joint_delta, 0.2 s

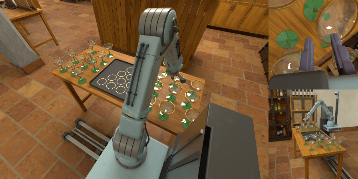R joints 80 32 -16 114 5 15 -84, 19 -531 139, -13 -37 -92, -31 -87 39, 27. Torso joints 462. Base. Camera -23 117 706, 31 -57 -76, -88 -48 0

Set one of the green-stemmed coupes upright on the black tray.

R520536520489512469504500 B500500500
